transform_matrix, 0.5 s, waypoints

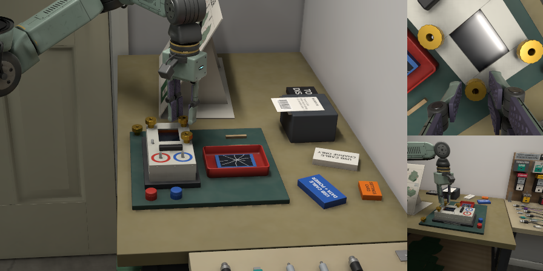R 574 -301 99, 0 0 -100, -48 88 0, 31. Camera -84 -1502 767, 45 76 -47, 87 -50 2
matrix: -0.880 -0.475 -0.002 0.574 -0.475 0.880 -0.001 -0.301 0.002 0.000 -1.000 0.099; gripper: 0.031

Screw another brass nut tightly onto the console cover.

matrix: 0.149 -0.989 -0.001 0.573 -0.989 -0.149 -0.003 -0.301 0.003 0.002 -1.000 0.098
